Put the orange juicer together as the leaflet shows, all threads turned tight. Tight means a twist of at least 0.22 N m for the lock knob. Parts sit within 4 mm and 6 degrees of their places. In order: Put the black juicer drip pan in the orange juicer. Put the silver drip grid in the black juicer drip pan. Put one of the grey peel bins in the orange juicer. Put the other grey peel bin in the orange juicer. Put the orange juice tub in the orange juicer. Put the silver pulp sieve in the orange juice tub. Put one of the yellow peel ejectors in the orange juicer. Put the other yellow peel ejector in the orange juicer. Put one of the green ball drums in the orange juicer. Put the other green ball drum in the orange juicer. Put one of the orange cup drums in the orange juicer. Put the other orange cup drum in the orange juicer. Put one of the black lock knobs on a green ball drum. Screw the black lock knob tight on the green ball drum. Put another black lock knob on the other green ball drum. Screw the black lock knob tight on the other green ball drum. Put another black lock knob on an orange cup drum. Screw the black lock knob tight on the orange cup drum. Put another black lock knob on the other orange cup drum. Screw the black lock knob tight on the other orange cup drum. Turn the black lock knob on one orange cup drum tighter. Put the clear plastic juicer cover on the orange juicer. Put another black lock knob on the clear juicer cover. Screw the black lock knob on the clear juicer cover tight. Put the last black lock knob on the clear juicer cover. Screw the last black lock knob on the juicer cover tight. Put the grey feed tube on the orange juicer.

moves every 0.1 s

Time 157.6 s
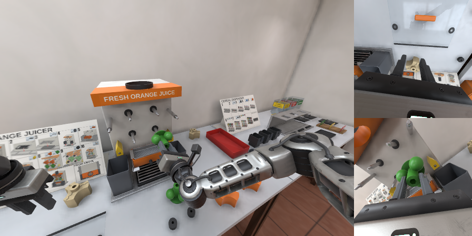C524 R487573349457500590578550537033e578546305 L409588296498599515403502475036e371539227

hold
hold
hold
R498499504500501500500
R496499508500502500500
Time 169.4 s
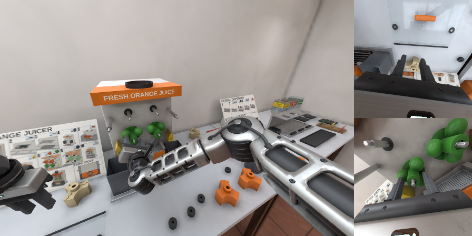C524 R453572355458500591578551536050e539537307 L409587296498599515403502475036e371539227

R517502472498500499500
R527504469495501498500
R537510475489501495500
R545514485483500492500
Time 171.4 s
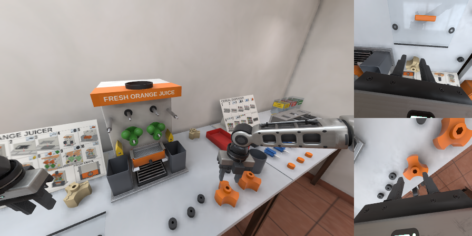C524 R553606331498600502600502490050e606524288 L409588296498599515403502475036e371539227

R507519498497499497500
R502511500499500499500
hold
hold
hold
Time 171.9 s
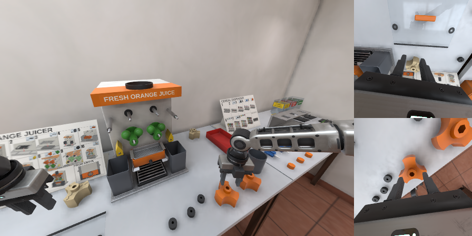C524 R554610331500600500600500491050e605526289 L409588296498599515403502475036e371539227

R499507500
R498515499500501501500
R498518499
R499516500
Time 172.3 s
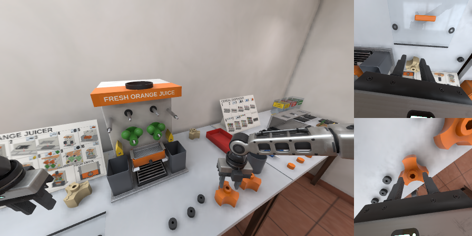C524 R554615331499600500599501490050e605529290 L409588296498599515403502475036e371539227

R500514500
R500513500
R500508500
hold
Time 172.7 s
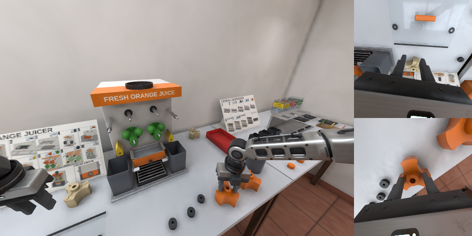C524 R553621331499600500599501490050e604531291 L409588296498599515403502475036e371539227

hold
R500500500500501500460
R500500500500501500460
R500500500500500500467
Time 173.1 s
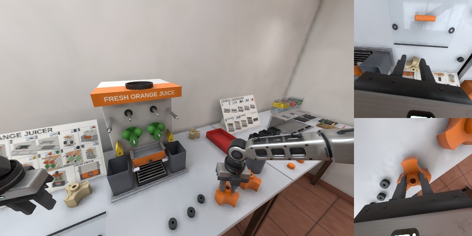C524 R553621331499600500599501489033e604531291 L409588296498599515403502475036e371539227

R500500500
hold
hold
R499482500
R495465500502500501500
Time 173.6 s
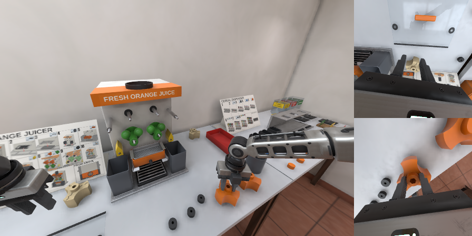C524 R553616331499600500599501489033e604530291 L409588296498599515403502475036e371539227

R483458501508500504500
R471460500513500506500
R460463500518500508500
R453466500522499510500
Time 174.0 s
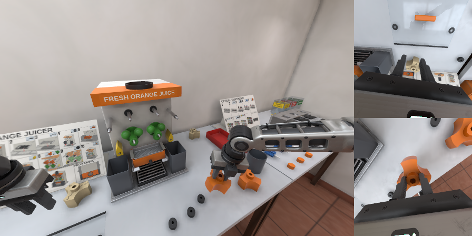C524 R542601331491598518599511490033e607524288 L409588296498599515403502475036e371539227

R450467501523499511500
R450467501523499511500e489491508
R450467500523500511500e482492513
R450466499523500511500e479495516
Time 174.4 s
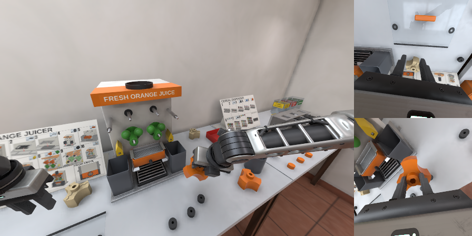C524 R518585331475581553595530499033e602521291 L409588296498599515403502475036e371539227

R451465499523500511500
R451465500524499511500
R451464499524499511500
R451463498524500511500
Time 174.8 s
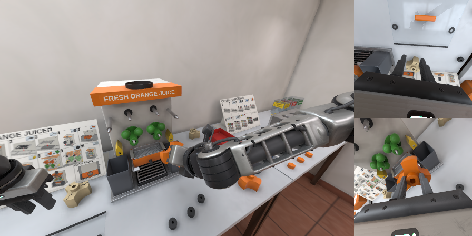C524 R497569330463553577589543513033e588521300 L409587296498599515403502475036e371539227

R452463497523500511500
R454465497522499511500
R457466497522499510500e451499510
R460469498521500509500
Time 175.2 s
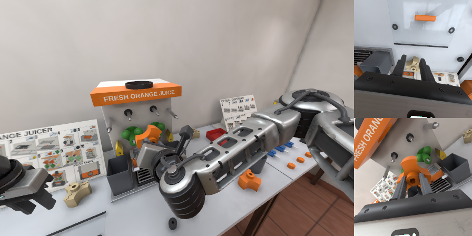C524 R478555329458519589582550528033e566522306 L409587296498599515403502475036e371539227

R462472503518500507500
R466478508514500506500
R475486514509500504500
R484493518504500502500
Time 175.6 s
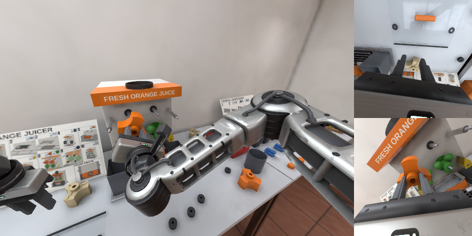C524 R465547333458500591578550537033e552522307 L409588296498599515403502475036e371539227

R493497513
R497499505501499500500
hold
hold
hold
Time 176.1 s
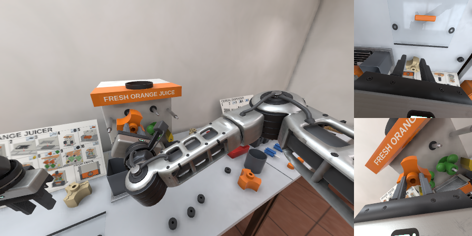C524 R463546335457499590578550538033e551522307 L409588296498599515403502475036e371539227

R497500505500500501500
R494500510
R493500511
R495500509
